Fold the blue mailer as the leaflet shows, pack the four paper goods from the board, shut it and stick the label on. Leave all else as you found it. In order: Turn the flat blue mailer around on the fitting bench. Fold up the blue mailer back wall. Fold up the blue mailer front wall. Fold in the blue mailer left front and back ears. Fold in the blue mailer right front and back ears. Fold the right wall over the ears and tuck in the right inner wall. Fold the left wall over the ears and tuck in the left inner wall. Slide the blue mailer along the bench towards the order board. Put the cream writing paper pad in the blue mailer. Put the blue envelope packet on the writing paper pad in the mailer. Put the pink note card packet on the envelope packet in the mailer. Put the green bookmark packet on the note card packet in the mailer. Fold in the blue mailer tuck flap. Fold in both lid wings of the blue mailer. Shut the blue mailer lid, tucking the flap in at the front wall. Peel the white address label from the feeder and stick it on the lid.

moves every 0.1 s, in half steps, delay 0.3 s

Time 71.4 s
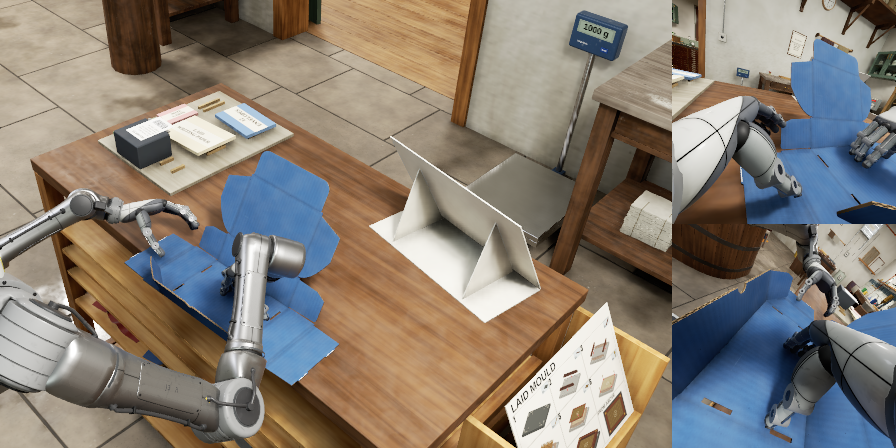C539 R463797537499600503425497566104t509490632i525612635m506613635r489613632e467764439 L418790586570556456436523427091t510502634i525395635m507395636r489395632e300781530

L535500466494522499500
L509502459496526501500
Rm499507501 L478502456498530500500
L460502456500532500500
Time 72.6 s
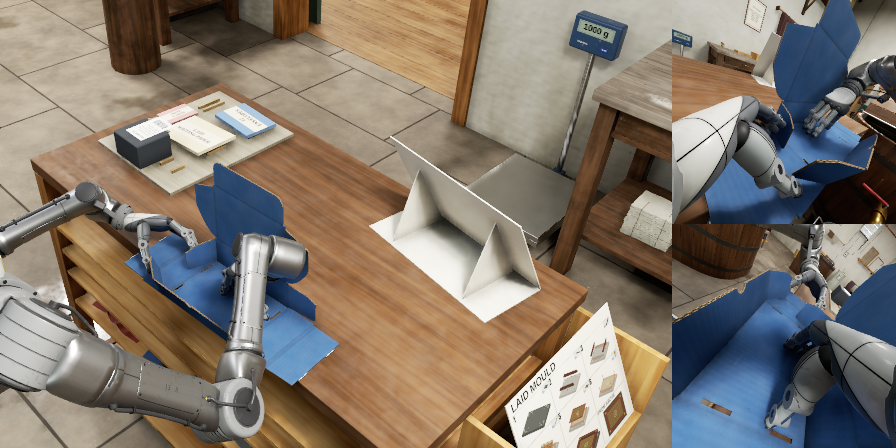C539 R463797537499600503425497566104t509490632i524612635m506615635r489613632e467764438 L417791566549550429414515451091t510503634i524396636m507395636r489395632e300777539

Rm499502500 L568500463500476500500t500499500i501500500e554536431
L568498454500484498500i500499500e559528442
L563500453i500498500e554520455
Rm500501501 L551500460i500498500e545514470
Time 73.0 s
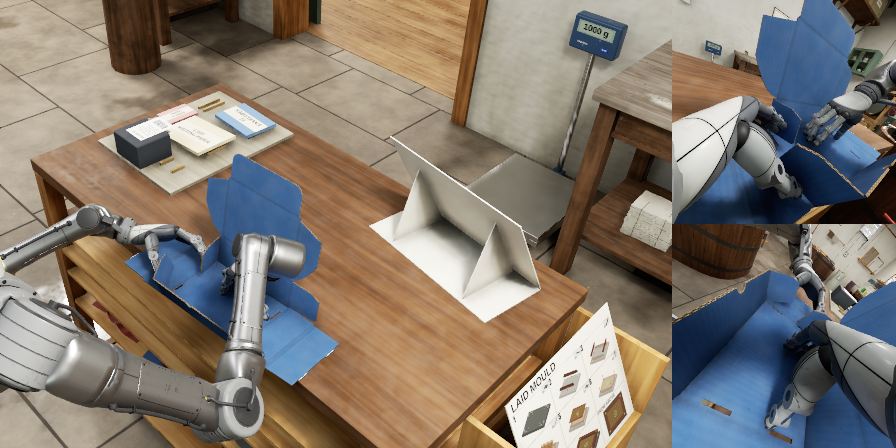C539 R463797537499600503425497566104t509490632i524612635m506615635r489613632e467764438 L427792560562550439425515436091t510503634i525398636m507395636r489395632e304783527

Rm500501502 L535500474i500498500e533508481
L507500496
Rm500500502 L479498517
L453496537500498500500
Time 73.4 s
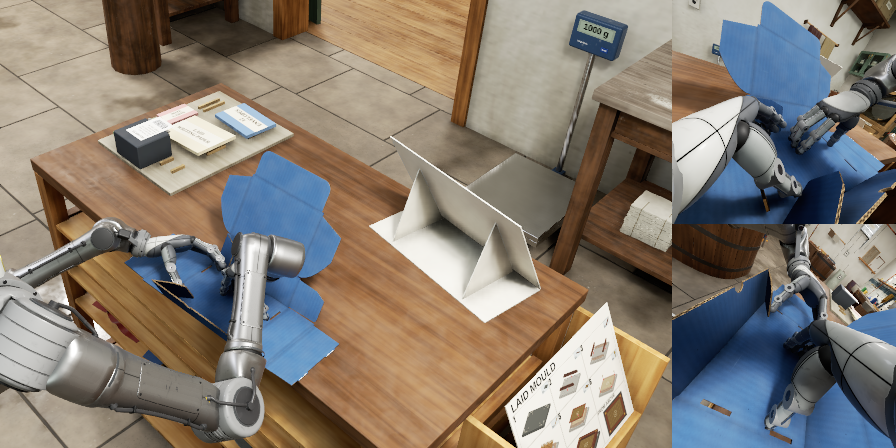C539 R463797537499600503425497566104t509489632i525612635m506615634r489613632e467764439 L438792552565550442428515432090t510502634i525396636m507395636r489396632e313787518

Rm500499502 L441494548500496500500t500500499
L434496552t500501499
Rm500498502 L435496551500498500500
L446496543500498500500
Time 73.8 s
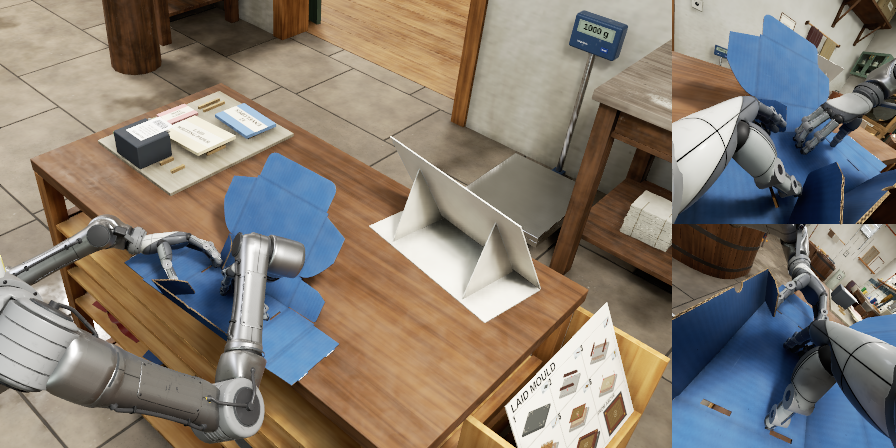C539 R463797537499600503425497566104t509489632i525612635m506615635r489613632e467764439 L433791556565550443429515431090t510502634i525395636m507395636r489395632e311787519

L462496531
Rm500498502 L479498517t500500501
hold
R499524496m500497502
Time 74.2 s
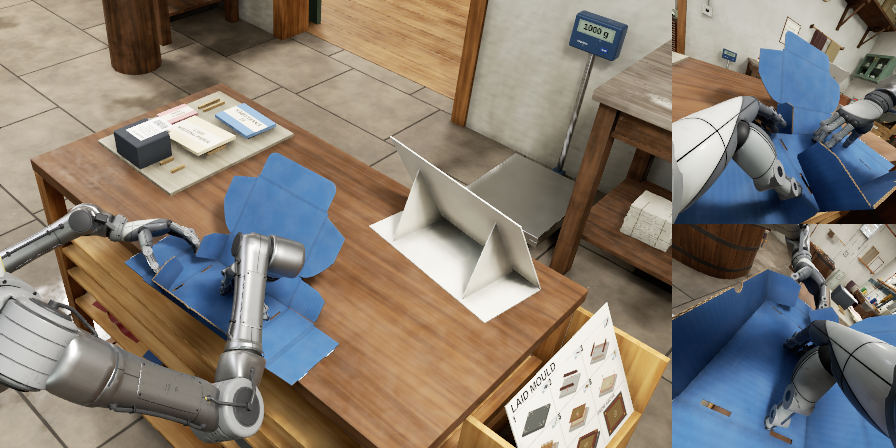C539 R463797537499600503425497566104t509489632i525612635m506614635r489613632e467764439 L421790565567550444430515430091t510502633i525395636m507395636r489395632e300784524

hold
R499520496 L500498500
R499496496m500496502 L491476506e498500502
R499464496 L481450515
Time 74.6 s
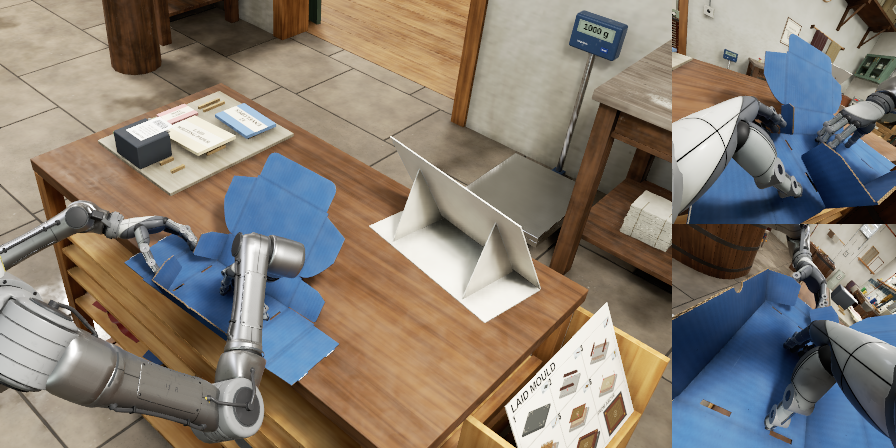C539 R463797537499600503425497566104t509489632i525612635m506614635r489613632e467764439 L419790567567550444430515430091t510503634i525395636m507395636r489395632e298783525

R506418489495500497500t500502501 L476426520507506503500
R513380477498502498500t501505501i500497500m500499499r500499500 L477412517515516503500t500503500i500497500m500497500r500497500
R524372462500506500500i500494501m500497499r500495500e538462496 L491424506528530506500t499506500i500494500m500493500r500493500
R530382450500508502500t501503500i500494500 L507446496539542508500t499507499i500493499m500493500r500492500
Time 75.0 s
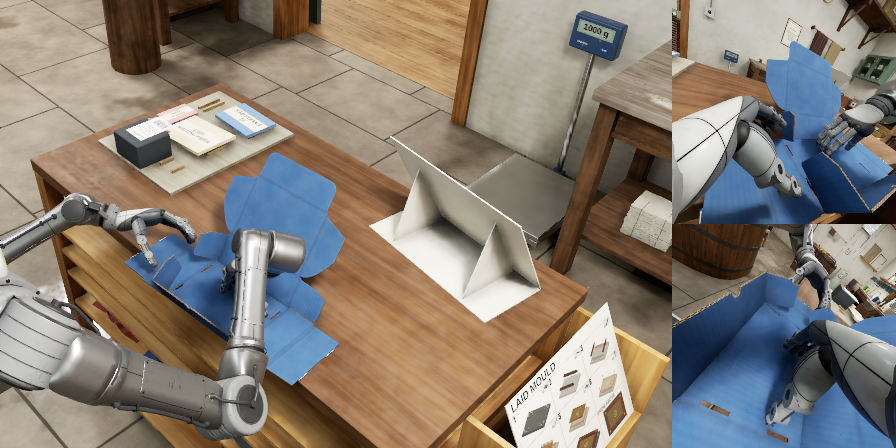C539 R463793537499600501425499566102t509494633i524612635m506611637r489613632e468763439 L417784569566550444430515430091t510502634i525395636m507395636r489395632e297783526

R532404442502514510500m500497499r500496500 L518458490545550510500r500495500
R525430439506520517500i501500500m500501500r500496500 L520462489545550510500
R514464435512530528500t500506501i500497501m500499500r500497500 L520460487547550510500
R505492429516538537500t500499500i500499500m500497500 L519462485547550510500e552440579
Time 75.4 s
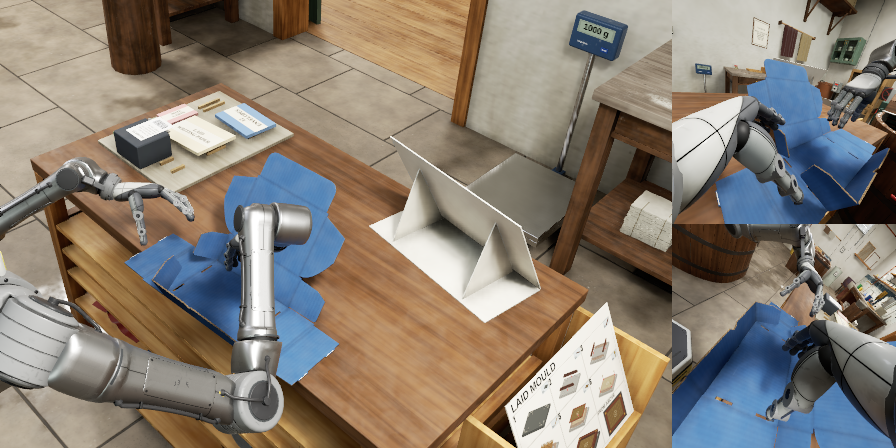C539 R468768529499600501428498570092t510498634i524605635m506608636r489608632e475757437 L415771570550565444415524453104t509509633i525388635m507388636r489387632e295773543

R498510427520544543500t500499500 L519462484548552512500e559438573
R496520425521546547500e414582400 L519462484546552512500e564436568
R494526426521546547500t500499500e395580402 L517462484546550512500
R492530428520544545500e384572409 L517464484545550510500
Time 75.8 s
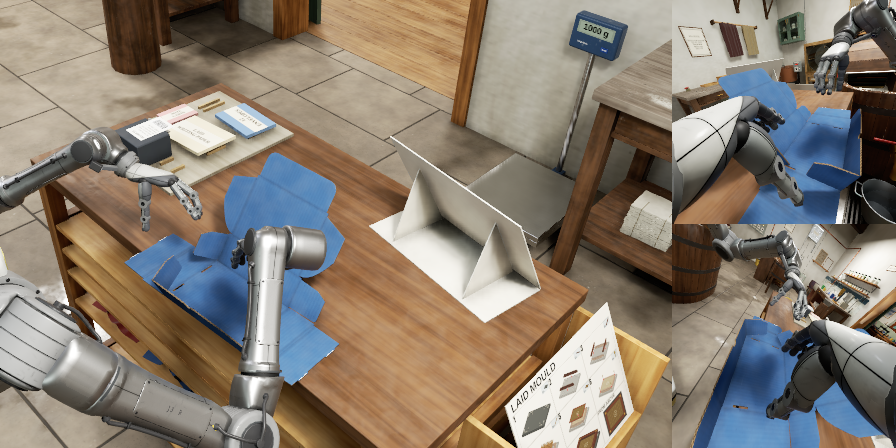C539 R469762517480597513448478583089t510499634i525604636m506605635r489605632e474762422 L419764569526586456404527495104t509510633i525387635m507388636r489386632e303760561

R493538440519538539500 L522470479543548509500
R496552456515530531500 L531480473539542510500
R502570479511518520500 L550498465530534508500
R505582497 L566516457519526504500
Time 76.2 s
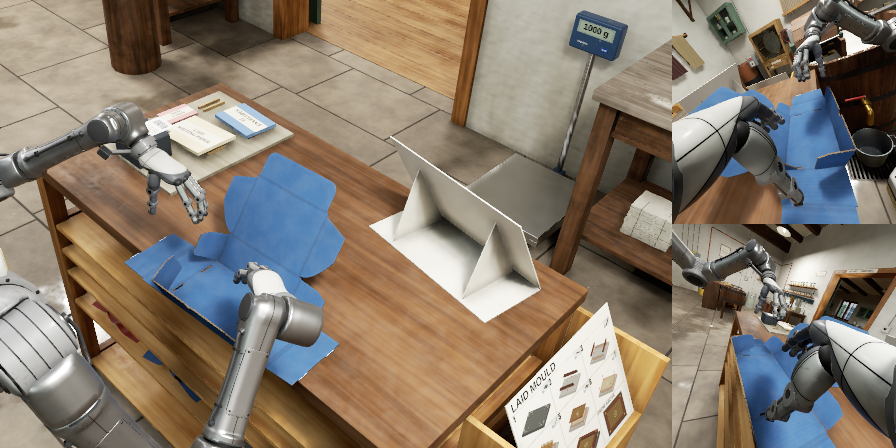C539 R467766503459583537487454588091t510498634i525605635m506605635r489605632e454778402 L422757566507598481408514537104t509510633i525387635m507388636r489386632e315747573

R505572505503502503500 L581540447511516502500
R503552503 L584560447504510499500
R500528500 L568582454
R498508498 L546602465500502498500
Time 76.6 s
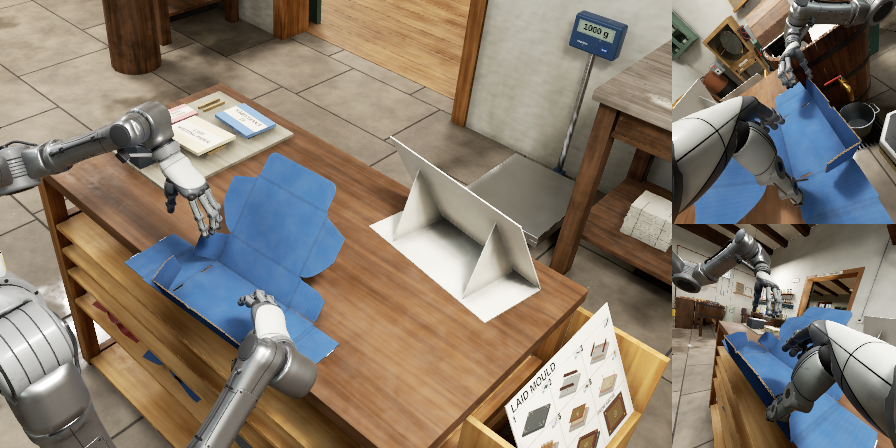C539 R468780501454575547503448585091t510498634i525605635m506604635r489605632e438784395 L433758560500600499419500558104t509510633i525387635m507388636r489386632e331740577

R498498498500500500500 L520620481
L505628493
L498610498
L496582501
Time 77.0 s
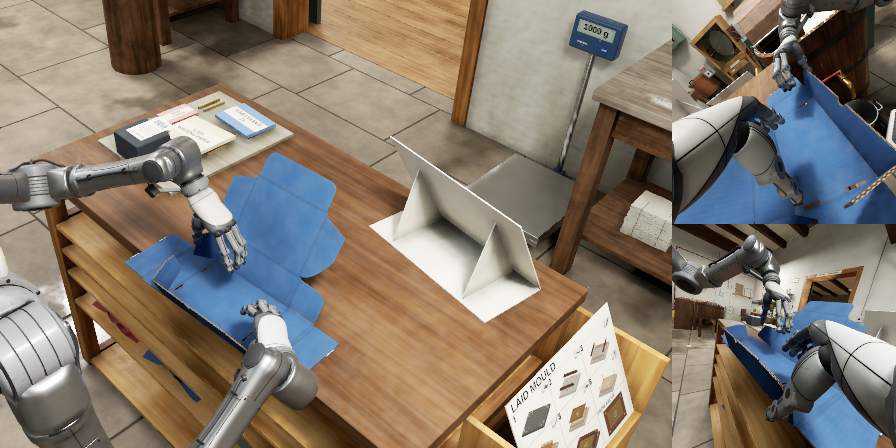C539 R468786501453574548503447585091t510498634i525605635m506604635r489605632e436785394 L446777551499600500421499561104t509510633i525387635m507388636r489386632e343747570

L496554499
R498498498 L496534499
L494530499
hold
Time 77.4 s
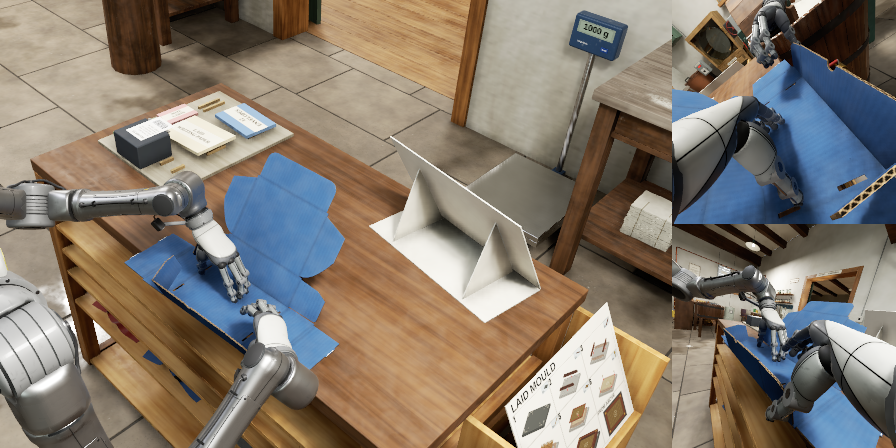C539 R468785501453574548503447585091t510498634i525605635m506604635r489605632e436785394 L446796551500600500421501561104t509510633i525387635m507387635r489386632e342755564

hold
hold
Lt500498501
Lm499499503
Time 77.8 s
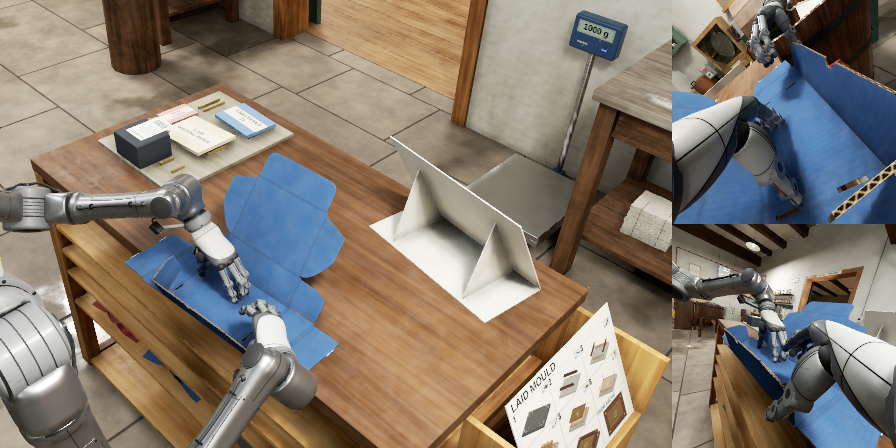C539 R468785501453574548503447585091t510498634i525605635m506604635r489605632e436785395 L446797551503600500421503561104t509511633i525387635m507388634r489386632e341757563

R500500502
R503500503 Lt500497501
R503500503
Lm499498502
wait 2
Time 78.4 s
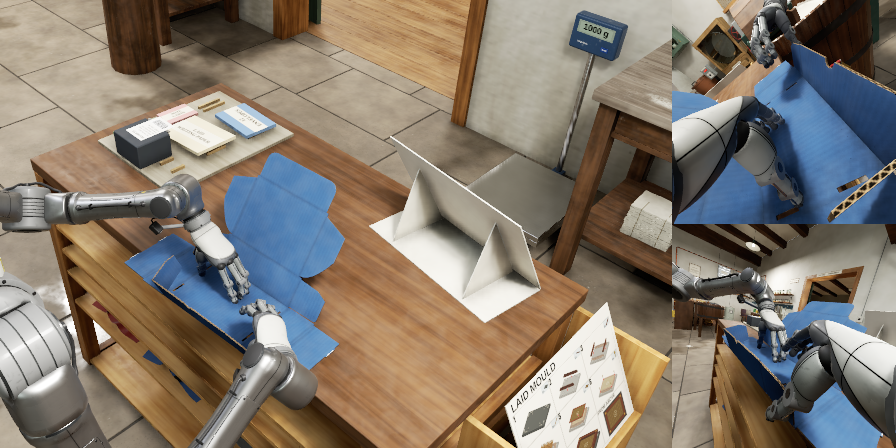C539 R468785501453574548503447585091t510498634i525605635m506604635r489605632e436785395 L446797551504600499421503561104t509511633i525387635m507388635r489386632e341757563

R510500516e504502520
R518502537500504500500 Lt500497501
R526502560500506500500 Lm499498502
R527502574500510500500
R510502584498514500500
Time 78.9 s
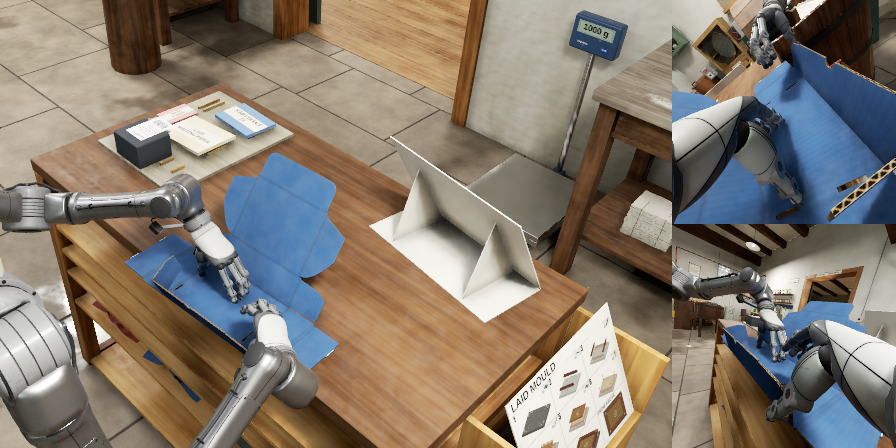C539 R469786502453574548503447585091t510498634i525605635m506604635r489605632e437785396 L446797551504600499421503561104t509511633i525387635m507388635r489386632e341757563

R495502579497518503500
R508502545496522511500t500502500 Lm498498502
R535506502495526522500e481508515 Lt500497501
R561508468494528528500e489504496 Lm498498502
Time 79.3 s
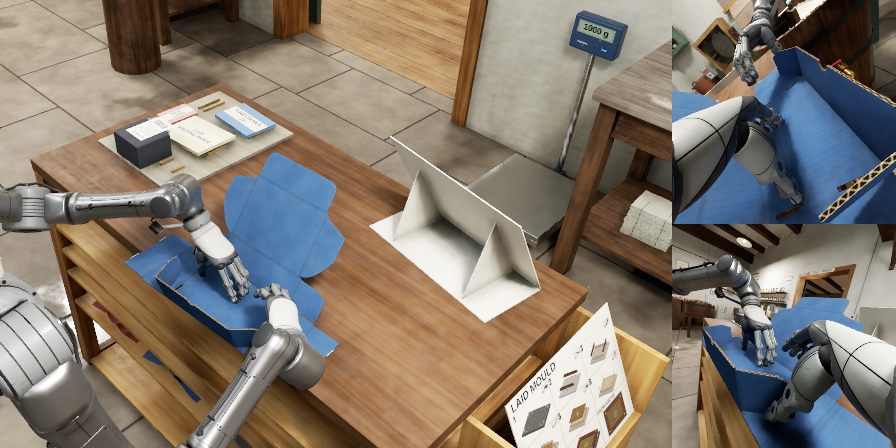C539 R473786516456574550509448585092t510496634i525605635m506604635r489605632e439785408 L446797551504600499421503561104t509511633i525387635m507388635r489386632e341757563

R574510453493528532500t500502500e497502486
R579512450493528532500
R576512457493528532500
R575510486493522532500t500499500
